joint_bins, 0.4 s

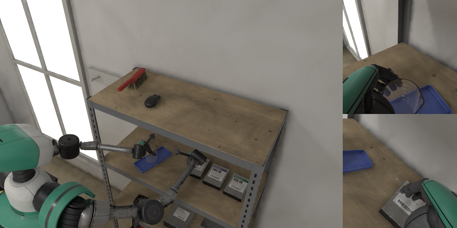R joints 57 42 -26 56 72 -73 -23, 621 -374 1064, -5 20 -98, 94 34 2, 96, tips 15 -12 123, 21 106 124, 4 106 125, -13 107 122, -28 104 102. L joints 82 -18 -96 42 -145 82 -33, 628 -124 1052, 55 -25 -79, -42 -91 -1, 62, tips 15 -9 124, 21 -86 125, 4 -87 125, -13 -83 122, -27 -83 110. Torso joints 374. Camera -295 -822 2150, 69 42 -59, 52 -86 0

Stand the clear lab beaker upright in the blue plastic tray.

128 128 128 127 128 128 127 255 128 128 128 128 128 128 128 128 128 128 128 128 128 128 128 125 125 126 121 128 124 127 125 128 128 128 128 128 128 128 128 128 128 128 128 128 128 128 128
